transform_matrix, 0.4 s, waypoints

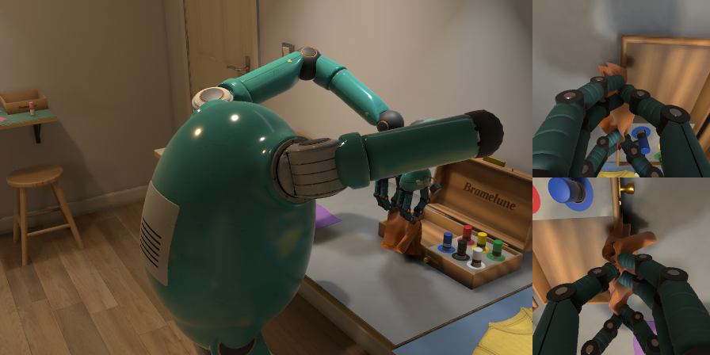R 465 -70 115, 3 6 -100, -100 -1 -3, 0, tips 0 -11 146, 12 4 146, -12 3 147. L 466 15 114, 3 -5 -100, 100 1 3, 0, tips 0 7 146, 12 -5 147, -12 -3 148. Base. Camera -543 -1086 796, 45 81 -37, 87 -50 -2
right matrix: 0.016 -0.999 0.031 0.465 -0.998 -0.014 0.065 -0.070 -0.064 -0.032 -0.997 0.115; gripper: 0.000; thumb: 0.000 -0.011 0.146; index: 0.012 0.004 0.146; middle: -0.012 0.003 0.147
left matrix: -0.007 0.999 0.032 0.466 0.999 0.009 -0.054 0.015 -0.054 0.032 -0.998 0.114; gripper: 0.000; thumb: 0.000 0.007 0.146; index: 0.012 -0.005 0.147; middle: -0.012 -0.003 0.148
base: 0.000 0.000 0.000

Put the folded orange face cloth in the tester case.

right matrix: 0.016 -0.987 0.159 0.556 -0.998 -0.006 0.063 -0.069 -0.061 -0.160 -0.985 0.076; thumb: 0.000 0.016 0.130; index: 0.012 -0.015 0.136; middle: -0.012 -0.019 0.135
left matrix: -0.006 0.987 0.161 0.557 0.998 0.015 -0.055 0.015 -0.056 0.161 -0.985 0.074; thumb: 0.000 -0.007 0.139; index: 0.012 0.006 0.142; middle: -0.012 0.009 0.142
